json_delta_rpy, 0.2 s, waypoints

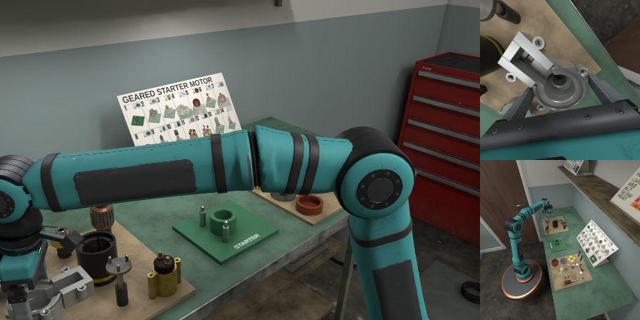R 614 481 93, -1 0 -100, -74 67 0, 105. Base. Camera 8 739 654, 52 -73 -44, -80 -59 4

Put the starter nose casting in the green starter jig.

{"arm": {"position": {"x": 0.6, "y": 0.1, "z": 0.3}, "grip": 0.66}, "base": {"forward": 0.0, "left": -0.2, "turn_left": 0.0}}
